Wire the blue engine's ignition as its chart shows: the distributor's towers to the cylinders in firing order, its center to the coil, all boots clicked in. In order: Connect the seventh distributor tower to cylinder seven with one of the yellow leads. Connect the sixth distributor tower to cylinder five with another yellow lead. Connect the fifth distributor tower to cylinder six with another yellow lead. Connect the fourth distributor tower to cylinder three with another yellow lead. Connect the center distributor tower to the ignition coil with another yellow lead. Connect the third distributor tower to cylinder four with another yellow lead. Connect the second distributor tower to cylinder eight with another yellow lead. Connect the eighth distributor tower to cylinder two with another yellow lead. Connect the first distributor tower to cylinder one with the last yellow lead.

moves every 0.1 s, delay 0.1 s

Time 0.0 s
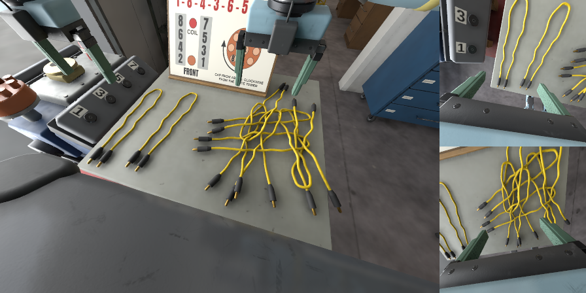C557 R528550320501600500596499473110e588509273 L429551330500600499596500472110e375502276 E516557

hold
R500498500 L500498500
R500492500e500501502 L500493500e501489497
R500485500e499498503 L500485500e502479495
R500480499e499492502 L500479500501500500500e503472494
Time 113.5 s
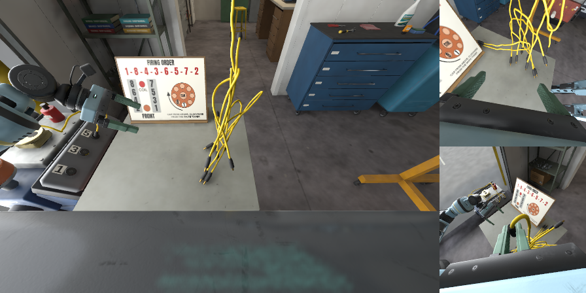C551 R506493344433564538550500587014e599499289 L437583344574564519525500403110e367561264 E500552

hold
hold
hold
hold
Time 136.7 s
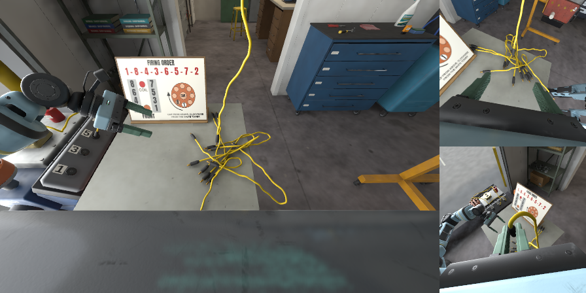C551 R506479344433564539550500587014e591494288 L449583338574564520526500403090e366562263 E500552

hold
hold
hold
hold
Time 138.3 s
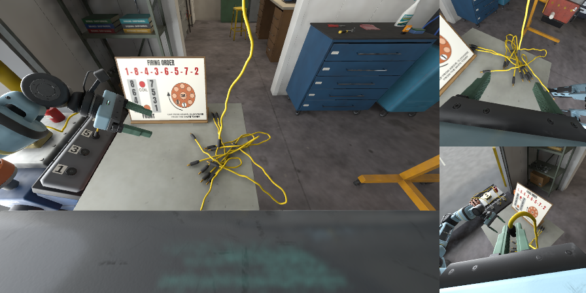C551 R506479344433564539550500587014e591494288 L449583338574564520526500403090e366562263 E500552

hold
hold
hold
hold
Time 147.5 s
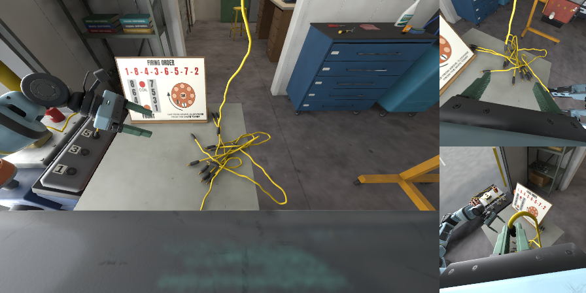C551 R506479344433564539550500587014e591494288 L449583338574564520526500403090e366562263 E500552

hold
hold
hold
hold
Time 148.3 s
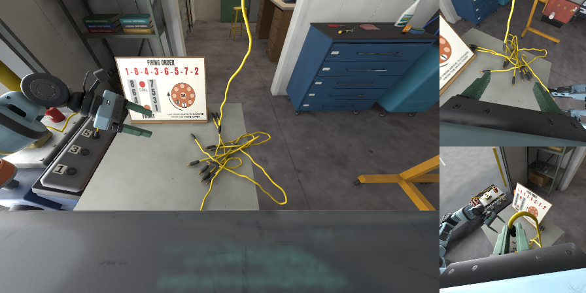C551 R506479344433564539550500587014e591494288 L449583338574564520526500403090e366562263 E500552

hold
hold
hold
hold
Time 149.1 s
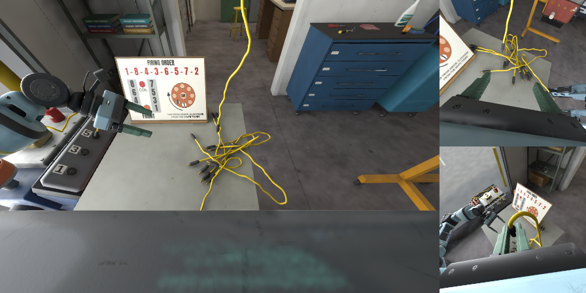C551 R506479344433564539550500587014e591494288 L449583338574564520526500403090e366562263 E500552

hold
hold
L501501500
L507505503
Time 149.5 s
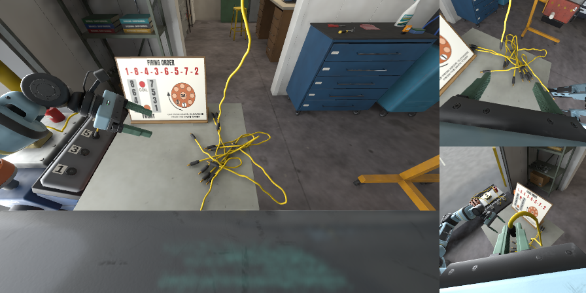C551 R506479344433564539550500587014e591494288 L449583338574564520526500403090e366562263 E500552

L514511508
L525521515
L534529521e521516528
Re501497497 L541533524
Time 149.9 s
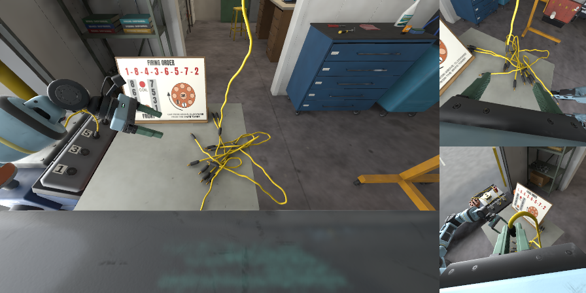C551 R506479344434564539550500587014e591493288 L457590342574564520526500403090e370565268 E500552

L542533525500500500500
L543533525
L542535524
L541533524
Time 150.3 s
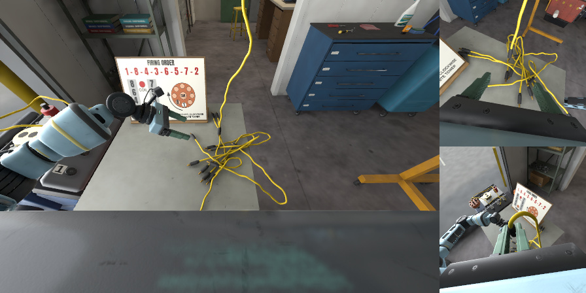C551 R506479344434564539550500587014e591493287 L475604353574564519525500403090e383574281 E500552

L540531522
L538526518
L535521514500499500475
L531516511
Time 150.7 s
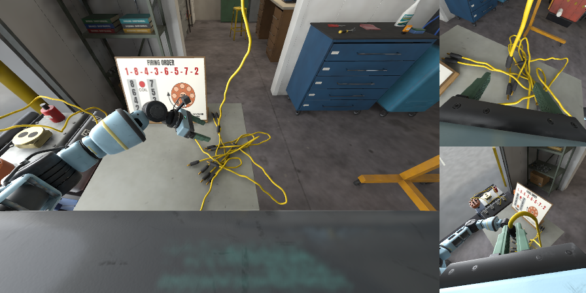C551 R506479344434564539550500587014e591493287 L492617361574564519525500403089e400581290 E500552

L528513508e524503511
L521509506
L515506505
L509503503
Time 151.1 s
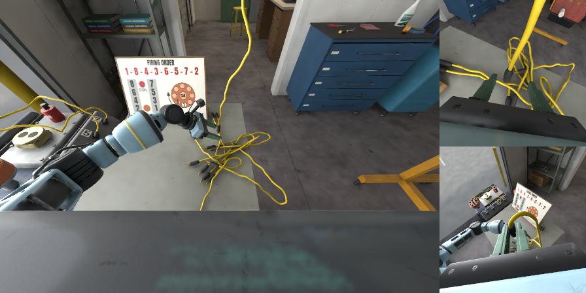C551 R506479344433564539550500587014e591493287 L503622364574564519526500403065e410583295 E500552

L506501501
hold
hold
hold
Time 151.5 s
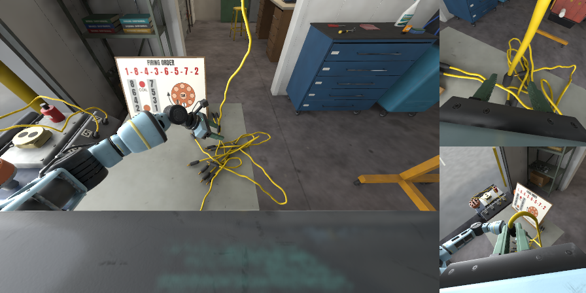C551 R506479344433564539550500587014e591493287 L505622364574564520526500403065e413584296 E500552

hold
hold
hold
hold
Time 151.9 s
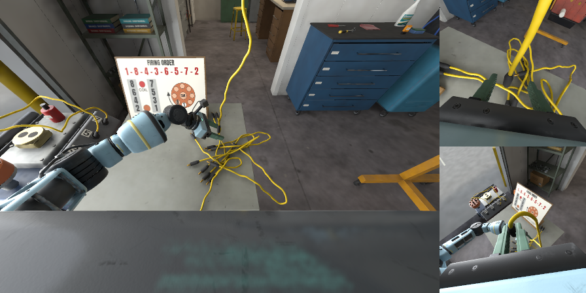C551 R506479344433564539550500587014e591493287 L505622364574564520526500403065e413584296 E500552

hold
hold
hold
hold
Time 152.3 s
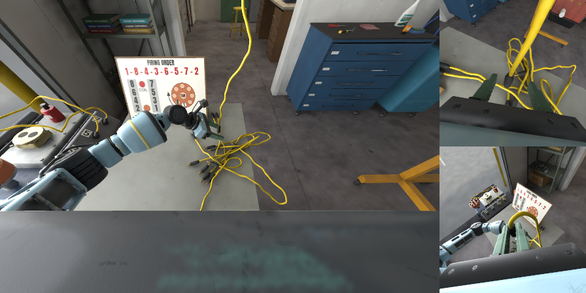C551 R506479344433564539550500587014e591493287 L505622364574564520526500403065e413584296 E500552

hold
hold
hold
hold
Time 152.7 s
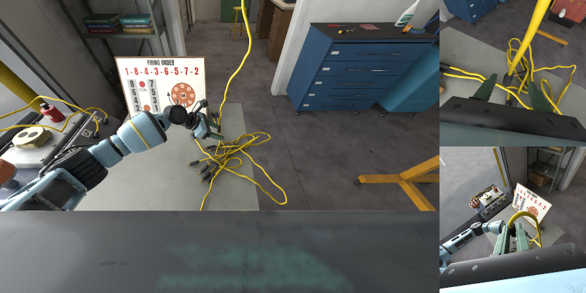C551 R506479344433564539550500587014e591493287 L505622364574564520526500403065e413584296 E500552

hold
hold
hold
hold
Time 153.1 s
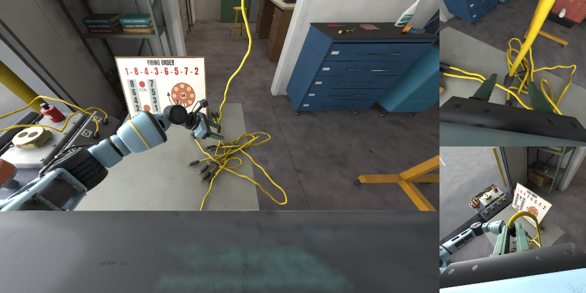C551 R506479344433564539550500587014e591493287 L505622364574564520526500403065e413584296 E500552

hold
hold
hold
hold
hold
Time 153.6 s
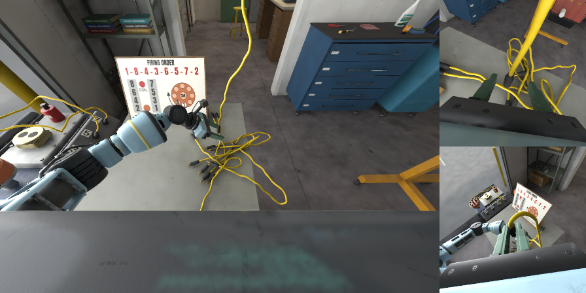C551 R506479344433564539550500587014e591493287 L505622364574564520526500403065e413584296 E500552

hold
hold
hold
hold
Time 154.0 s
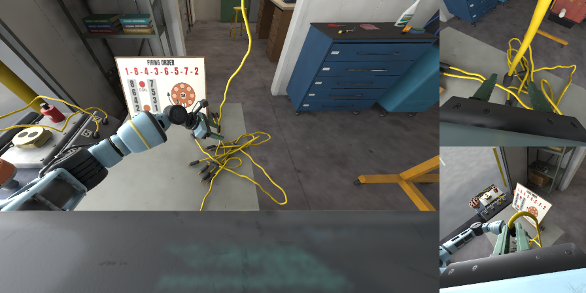C551 R506479344433564539550500587014e591493287 L505622364574564520526500403065e413584296 E500552

hold
hold
hold
hold
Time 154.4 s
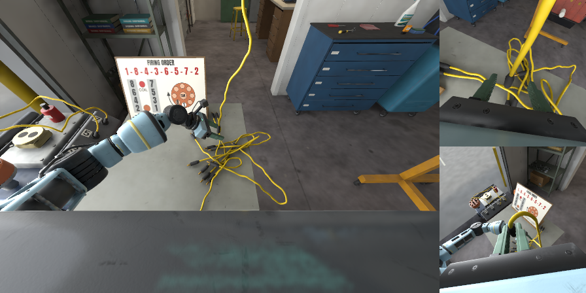C551 R506479344433564539550500587014e591493287 L505622364574564520526500403065e413584296 E500552

hold
hold
hold
hold
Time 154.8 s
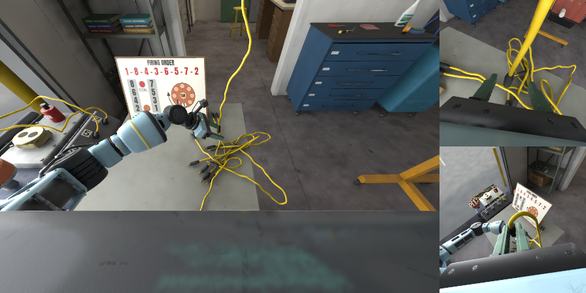C551 R506479344433564539550500587014e591493287 L505622364574564520526500403065e413584296 E500552

hold
hold
hold
hold
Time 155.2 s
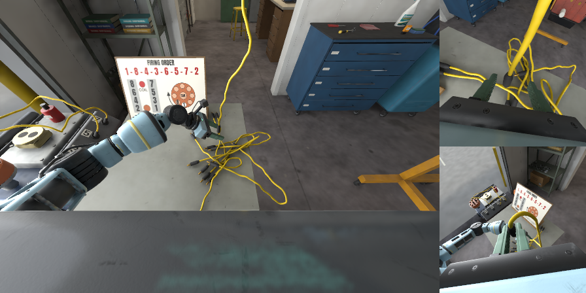C551 R506479344433564539550500587014e591493287 L505622364574564520526500403065e413584296 E500552

hold
hold
hold
hold
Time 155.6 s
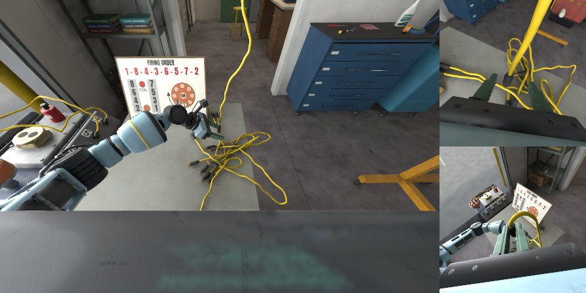C551 R506479344433564539550500587014e591493287 L505622364574564520526500403065e413584296 E500552

hold
hold
hold
hold
L500496505499500505471
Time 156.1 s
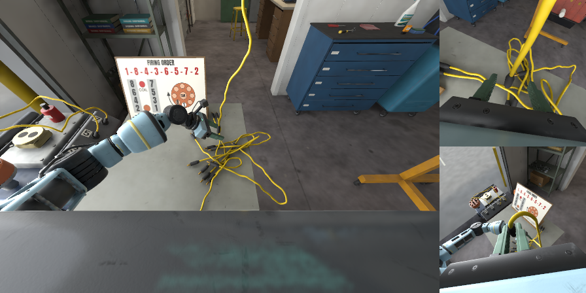C551 R506479344433564539550500587014e591493287 L505622364574564520526500403065e413584296 E500552

L499492510498500509460
L500493508499500507460
L499499502500500503460
L500500499500500501463
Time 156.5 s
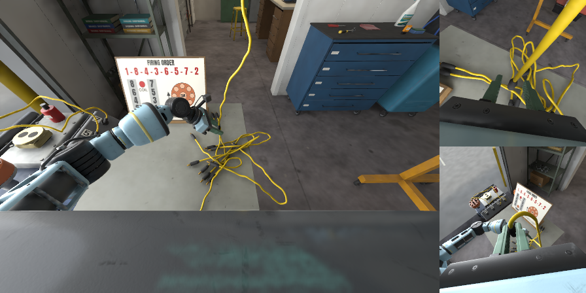C551 R506479344433564539550500587014e591493287 L505620367568571519526501403037e416579299 E500552

L500499500
L500500500
hold
hold
hold
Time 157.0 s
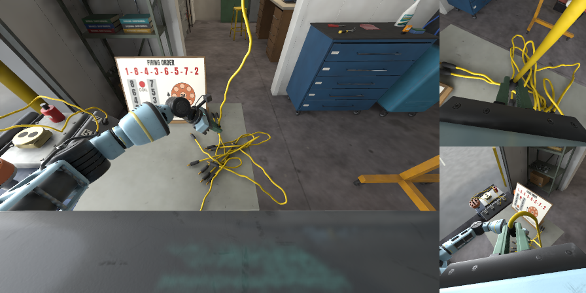C551 R506479344433564539550500587014e591493287 L505620367568571519526501403014e416579299 E500552

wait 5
R500504501500502500500 L493494502498496499500
R500510503500504500500 L484487504496490499500
R500517506500508500500 L471476506494483498500
R500524508500511500500 L460467508492477496500
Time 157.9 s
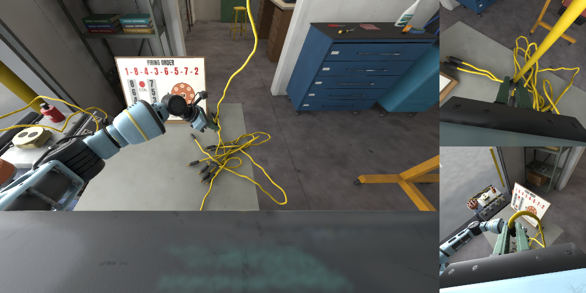C551 R506482345435564541554500584014e592493287 L500617368566571523536497407014e413578299 E500552

R500531510500514500500 L453462510490473495500e464480490
R500537513500516499500 L451461510490472494500
R501539514501517499500e506500497 L452460510491471492500e481489494
R501539513500518500500e503498497 L452461510491471491500e472483487
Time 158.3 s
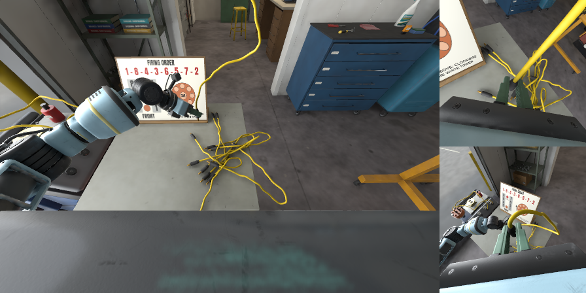C551 R506497350446564555571500571014e596495287 L480600373559571539568481429014e398571295 E500552

R501538512500518500500e497496498 L451461510493471491500
R501540513500518499500 L449460510494471490500
R501539512501517499500 L451459510495472489500
R501539512500518500500 L450459510496471489500
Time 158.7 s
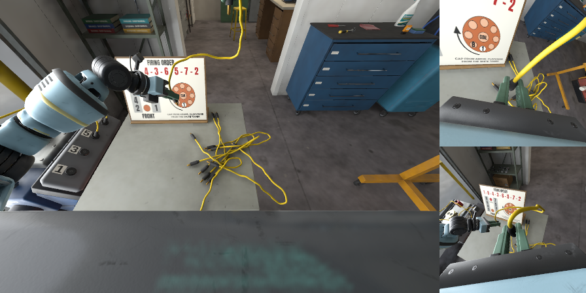C551 R506513356463564567587499549014e596494286 L459583377548568555587464467014e387564289 E500552

R502540512500518500500 L450460510497471488500
R502539512500518499500e481500507 L450460510498471488500
R501540511500518499500e477500509 L449460510499471488500
R501537510500517500500e476502510 L450459510501471488500
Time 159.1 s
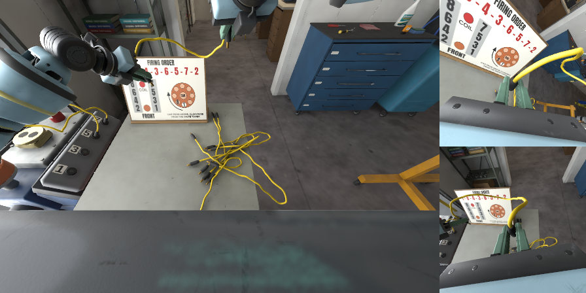C551 R507531362482564575597499525014e590495290 L437566382532564570586449507014e379558284 E500552

R501536510500515500500e478506511 L451463509502472489500
R501527508500513500500 L454463508503474490500
R501519505500509500500 L464470506503480493500e497488497
R501512503500506500500 L477481503502487495500
